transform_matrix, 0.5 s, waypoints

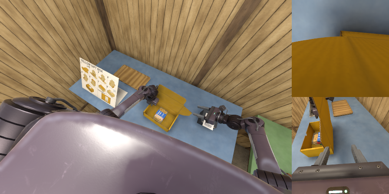R 502 -207 183, 24 82 -51, 96 -29 -2, 60. L 481 127 62, 0 0 -100, -25 -97 0, 9. Base. Camera 116 22 876, 44 18 -88, 38 -93 0
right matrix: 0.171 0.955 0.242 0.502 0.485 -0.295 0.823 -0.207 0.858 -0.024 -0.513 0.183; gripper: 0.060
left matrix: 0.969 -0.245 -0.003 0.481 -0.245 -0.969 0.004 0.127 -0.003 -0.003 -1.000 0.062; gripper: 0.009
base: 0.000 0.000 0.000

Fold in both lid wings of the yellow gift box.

right matrix: 0.119 0.970 0.214 0.510 0.484 -0.245 0.840 -0.178 0.867 0.004 -0.498 0.183
left matrix: 0.970 -0.244 -0.004 0.480 -0.244 -0.970 0.004 0.128 -0.005 -0.002 -1.000 0.062; gripper: 0.000
